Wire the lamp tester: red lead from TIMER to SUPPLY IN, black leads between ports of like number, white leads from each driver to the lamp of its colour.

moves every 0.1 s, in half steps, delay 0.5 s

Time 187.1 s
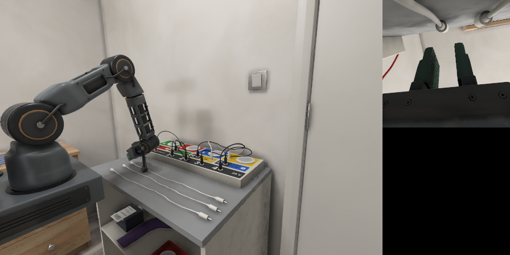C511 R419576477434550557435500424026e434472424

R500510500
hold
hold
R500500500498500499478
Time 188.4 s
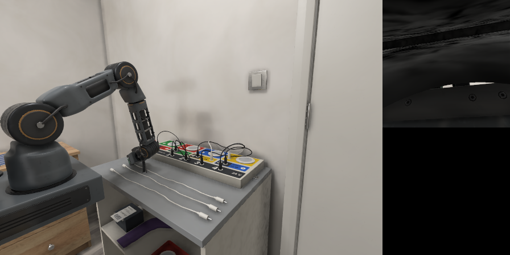C511 R419583476434550557435500424013e436477427

R508424496500500497500
R510410497498498496500
R512410501494496488500
R513422507491494481500
R517426515487494473500
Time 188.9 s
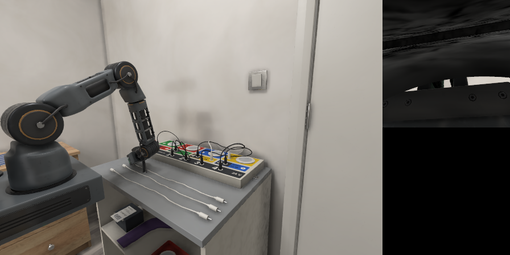C511 R419581476434550557435500424012e435476426

R522428521483492468500
R527436527483490466500
R531450529485490467500
R533470533485492467500
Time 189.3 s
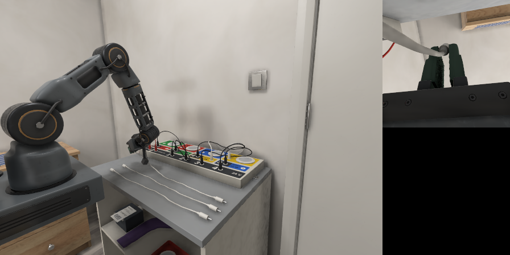C511 R421564476436554555435501424012e430461418

R535488533485492467500
R537500534483492466500
R537502534483490466500
R535502533483490466500
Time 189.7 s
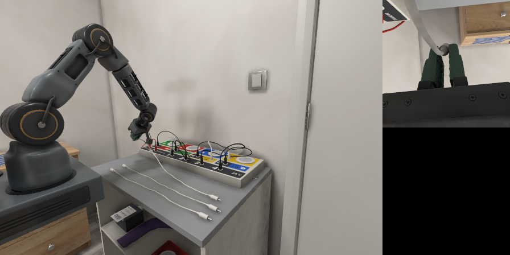C511 R426549480447572544441506419012e420450410

R535504533483492466500
R535502533483492466500
R535500533485490467500
R538500533486490465500
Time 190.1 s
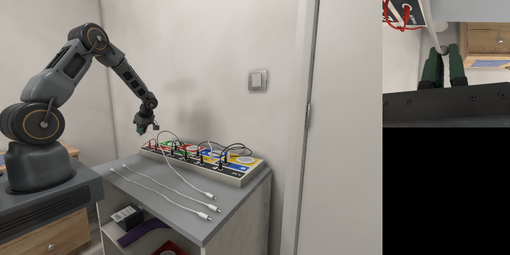C511 R433546487464588532449510415012e417450412

R538502533484490464500
R537500534483492466500
R537500534483492466500
R537500531483490466500
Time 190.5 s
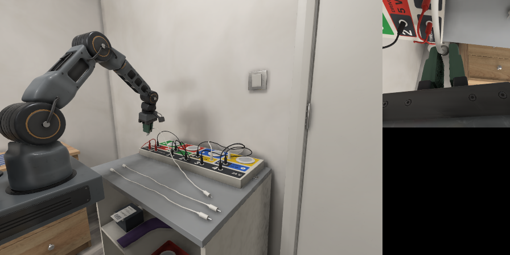C511 R441546494486597519457511410012e416454418

R535500530483490466500
R532498528485490467500
R528502523485492467500
R522520518486492468500
